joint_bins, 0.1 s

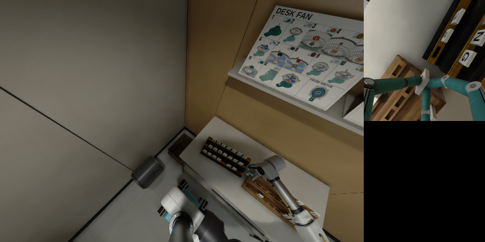R joints 73 54 -80 119 79 -92 57, 508 -224 143, -1 0 -100, 99 13 -1, 3, tips 0 -11 197, 3 5 196, -4 5 197. Torso joints 435. Base. Camera 34 38 1128, 41 38 -83, 67 -74 -1

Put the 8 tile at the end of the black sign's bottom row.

126 123 124 125 123 132 131 56 128 128 128 128 128 128 128 128 128 127 128 128 128
